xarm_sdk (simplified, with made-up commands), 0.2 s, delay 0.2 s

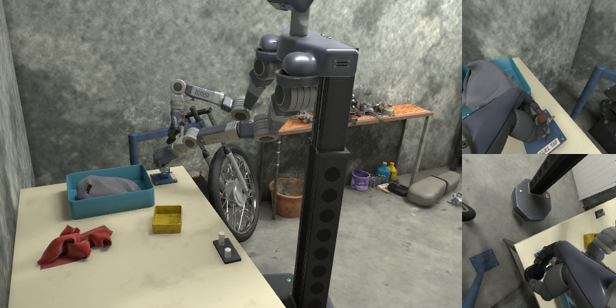R 476 -382 927, 50 -22 -84, -55 67 -50, 27, tips 15 26 124, 24 69 125, 6 68 125, -10 43 56, -22 42 51. L 514 -254 865, 6 -60 -80, -100 -9 0, 8, tips 15 -30 124, 16 -63 126, 6 -43 74, -10 -40 66, -21 -39 59. Base. Camera 401 1377 1602, -10 -91 -39, -99 10 3
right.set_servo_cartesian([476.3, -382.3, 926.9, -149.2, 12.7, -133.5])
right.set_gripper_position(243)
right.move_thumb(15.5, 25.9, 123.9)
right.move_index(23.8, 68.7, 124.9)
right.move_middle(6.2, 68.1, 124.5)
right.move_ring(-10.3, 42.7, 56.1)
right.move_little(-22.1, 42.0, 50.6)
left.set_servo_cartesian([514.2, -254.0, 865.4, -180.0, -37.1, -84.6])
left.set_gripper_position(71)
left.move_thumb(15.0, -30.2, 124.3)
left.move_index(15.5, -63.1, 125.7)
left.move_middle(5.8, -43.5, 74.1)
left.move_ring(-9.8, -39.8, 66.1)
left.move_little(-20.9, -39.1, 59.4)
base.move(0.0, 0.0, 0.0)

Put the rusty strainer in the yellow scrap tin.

right.set_servo_cartesian([476.4, -382.3, 926.7, -149.2, 12.7, -133.5])
right.set_gripper_position(113)
right.move_thumb(18.4, 51.9, 115.0)
right.move_index(21.8, 55.1, 121.0)
right.move_middle(5.9, 56.3, 120.1)
right.move_ring(-10.7, 42.2, 56.0)
right.move_little(-21.5, 41.6, 50.9)
left.set_servo_cartesian([513.7, -254.3, 865.1, -180.0, -37.0, -84.6])
left.set_gripper_position(0)
left.move_thumb(16.0, -44.8, 120.3)
left.move_index(17.7, -47.3, 120.6)
left.move_middle(6.1, -43.5, 71.7)
left.move_ring(-9.8, -40.1, 63.5)
left.move_little(-20.8, -39.2, 56.6)
base.move(0.1, 0.0, 0.0)
